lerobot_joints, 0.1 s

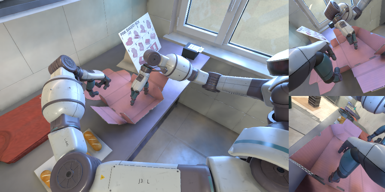R joints 86 21 -45 97 77 -87 -38, 706 55 21, 1 1 -100, -9 100 1, 70, tips 21 -5 153, 20 117 155, 9 54 91. L joints 109 44 -65 74 112 -81 -58, 829 229 98, -8 -7 -99, -8 99 -7, 19, tips 24 -30 133, 25 -85 135, 9 -54 93. Torso joints 290. Camera 238 505 738, 47 -49 -73, -69 -72 4
{"right_j1.pos": 85.7, "right_j2.pos": 21.1, "right_j3.pos": -45.5, "right_j4.pos": 96.6, "right_j5.pos": 76.5, "right_j6.pos": -87.1, "right_j7.pos": -38.5, "right_grip.pos": 59, "right_thumb_x.pos": 20.6, "right_thumb_y.pos": -4.9, "right_thumb_z.pos": 153.0, "right_index_x.pos": 19.7, "right_index_y.pos": 116.9, "right_index_z.pos": 154.6, "right_middle_x.pos": 8.8, "right_middle_y.pos": 54.2, "right_middle_z.pos": 91.2, "left_j1.pos": 109.0, "left_j2.pos": 44.2, "left_j3.pos": -65.2, "left_j4.pos": 73.8, "left_j5.pos": 112.1, "left_j6.pos": -81.2, "left_j7.pos": -58.3, "left_grip.pos": 16, "left_thumb_x.pos": 24.1, "left_thumb_y.pos": -30.5, "left_thumb_z.pos": 133.0, "left_index_x.pos": 25.3, "left_index_y.pos": -85.0, "left_index_z.pos": 135.1, "left_middle_x.pos": 8.7, "left_middle_y.pos": -54.4, "left_middle_z.pos": 92.8, "t1.pos": 289.8}

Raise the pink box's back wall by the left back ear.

{"right_j1.pos": 84.4, "right_j2.pos": 21.2, "right_j3.pos": -45.4, "right_j4.pos": 95.8, "right_j5.pos": 76.8, "right_j6.pos": -86.0, "right_j7.pos": -40.1, "right_grip.pos": 57, "right_thumb_x.pos": 21.0, "right_thumb_y.pos": -1.4, "right_thumb_z.pos": 153.8, "right_index_x.pos": 21.1, "right_index_y.pos": 117.9, "right_index_z.pos": 154.7, "right_middle_x.pos": 8.9, "right_middle_y.pos": 54.2, "right_middle_z.pos": 90.6, "left_j1.pos": 107.7, "left_j2.pos": 43.5, "left_j3.pos": -65.2, "left_j4.pos": 72.7, "left_j5.pos": 111.6, "left_j6.pos": -80.7, "left_j7.pos": -59.9, "left_grip.pos": 11, "left_thumb_x.pos": 24.1, "left_thumb_y.pos": -34.1, "left_thumb_z.pos": 133.0, "left_index_x.pos": 26.4, "left_index_y.pos": -80.1, "left_index_z.pos": 135.2, "left_middle_x.pos": 8.7, "left_middle_y.pos": -54.0, "left_middle_z.pos": 92.1, "t1.pos": 289.2}
